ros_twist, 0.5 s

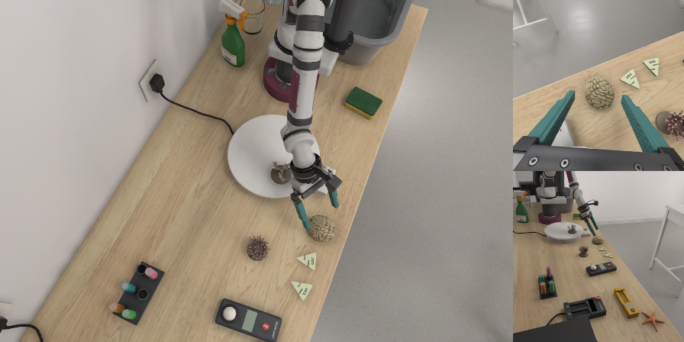R 397 234 78, 24 45 -86, 88 -48 -1, 80. Camera 729 202 983, -38 -16 -91, -41 91 1

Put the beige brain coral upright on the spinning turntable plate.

twist: {linear: {x: 0.002, y: 0.006, z: -0.014}, angular: {x: -0.02, y: 0.01, z: 0.00}}
gripper: {position: 0.080}
